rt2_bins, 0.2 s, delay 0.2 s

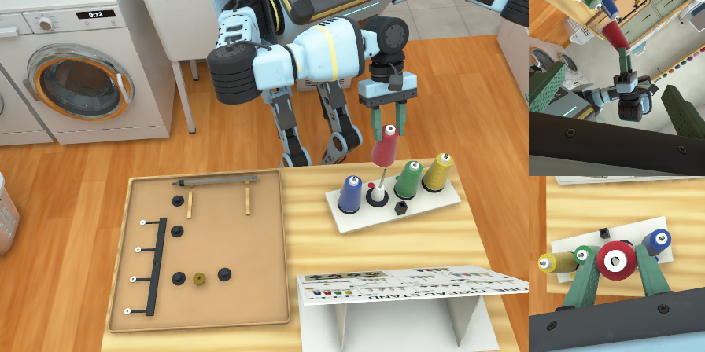R 508 -110 255, 49 -12 -86, -21 -98 1, 41. L 616 184 317, -27 -89 -38, 50 -46 73, 110. Base. Camera 954 -587 1008, -52 20 -83, 44 89 -6

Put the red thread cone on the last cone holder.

0 131 127 104 129 127 128 182 128 128 128 128 128 128 0 128 128 128
